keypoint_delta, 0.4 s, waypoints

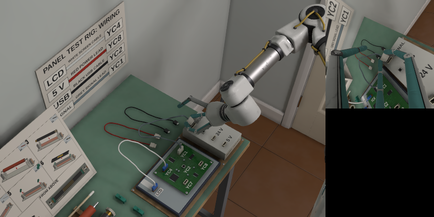R 95 1349 1055, -55 70 45, 57 71 -42, 49, tips 0 -51 199, 19 10 202, -17 12 200. Base. Camera 1437, 0 78 63, 100 0 0

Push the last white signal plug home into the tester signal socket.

R502515498505501498485483513t500499500i493499498m507499498 B500500500
